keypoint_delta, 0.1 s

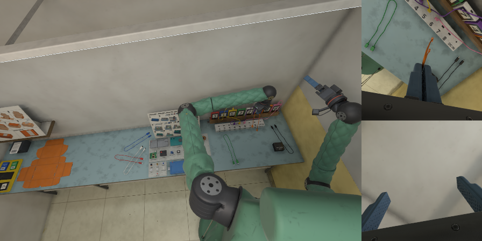R 561 686 578, -27 14 95, -74 -66 -12, 110. L 427 1059 663, -1 100 0, 82 1 57, 3. Base. Camera 1422, -10 85 51, 99 11 0

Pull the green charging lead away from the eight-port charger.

R500500500500499500500499499 L559502512505500503497500498 B500500500
